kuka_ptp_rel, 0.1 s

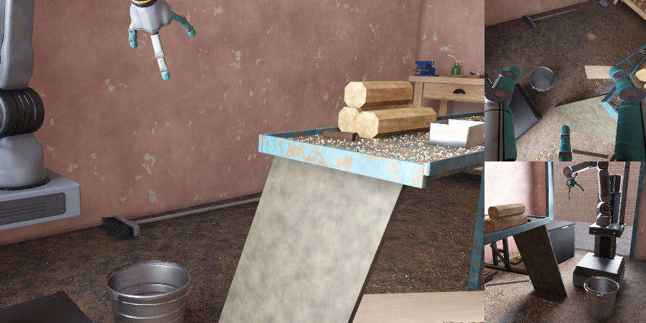R joints 65 2 108 13 104 -43, 354 -208 991, 57 45 -68, 48 -86 -16, 142, tips 0 -82 147, 71 41 147, -71 41 147. Torso joints 274. Camera -293 -1243 970, 64 74 -20, 76 -65 3

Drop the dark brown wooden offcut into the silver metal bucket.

PTP_REL {A1 -0.87, A2 0.39, A3 -0.61, A4 0.88, A5 -1.95, A6 2.94}
GRIP(124.2)
